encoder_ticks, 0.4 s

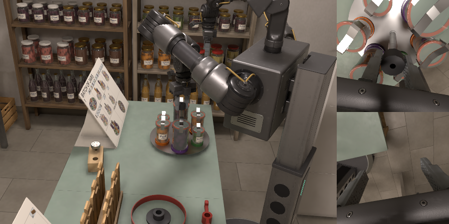R joints 132 45 -130 103 -77 26 -70, 501 -390 301, -1 0 -100, 51 -86 0, 92. L joints 116 -2 -117 115 -54 12 -5, 402 12 178, 0 0 -100, -51 -86 0, 36. Torso joints 731. Base. Camera -313 1303 993, 45 -74 -50, -84 -54 4
3554,2559,574,3222,1174,2348,1254,92,3364,2020,719,3359,1429,2186,1989,36,731,0,0,2048

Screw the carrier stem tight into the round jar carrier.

3553,2558,574,3222,1175,2348,1255,92,3397,2004,671,3362,1492,2195,1367,1,732,0,0,2048
